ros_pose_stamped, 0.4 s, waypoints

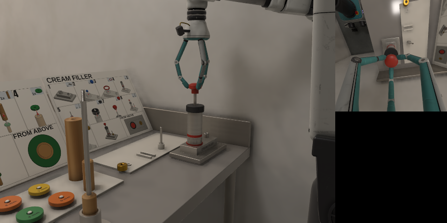R 484 -457 244, 0 0 -100, 80 -60 0, 35, tips 0 -23 198, 20 13 199, -21 13 198. Base. Camera 1 391 371, 56 -80 -22, -82 -57 0
pose: {position: {x: 0.4840, y: -0.4568, z: 0.2444}, orientation: {x: 0.894, y: 0.449, z: -0.001, w: 0.001}}
gripper: {position: 0.0346}
thumb: {thumb_x: 0.0000, thumb_y: -0.0230, thumb_z: 0.1984}
index: {index_x: 0.0204, index_y: 0.0125, index_z: 0.1987}
middle: {middle_x: -0.0207, middle_y: 0.0125, middle_z: 0.1985}
base: {forward: 0.0000, left: 0.0000, turn_left: 0.000}

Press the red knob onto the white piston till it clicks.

pose: {position: {x: 0.4838, y: -0.4563, z: 0.2381}, orientation: {x: 0.909, y: 0.417, z: -0.001, w: 0.000}}
gripper: {position: 0.0196}
thumb: {thumb_x: 0.0000, thumb_y: -0.0041, thumb_z: 0.1932}
index: {index_x: -0.0073, index_y: -0.0028, index_z: 0.1877}
middle: {middle_x: 0.0063, middle_y: -0.0020, middle_z: 0.1885}
base: {forward: -0.0001, left: 0.0000, turn_left: 0.000}
